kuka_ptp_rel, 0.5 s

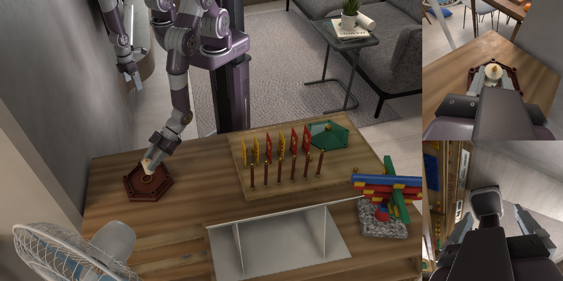R joints -14 28 27 124 0 1 13, 331 -118 170, 0 0 -100, 0 -100 0, 94. L joints 21 33 82 56 -18 -53 2, 531 319 113, 86 8 -50, 9 -100 -1, 34. Torso joints 777. Base. Camera 789 1141 996, -40 -60 -70, -77 63 -10

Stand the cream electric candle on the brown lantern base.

R: PTP_REL {A1 0.27, A2 0.14, A3 0.05, A4 -0.33, A5 0.44, A6 0.20, A7 -0.70}
L: PTP_REL {A1 -0.10, A2 0.31, A3 -0.16, A4 -0.23, A5 0.02, A6 0.06, A7 0.22}
L: GRIP(0.0)
SET_base({forward 20.4, left -10.9, turn_left 0.00})
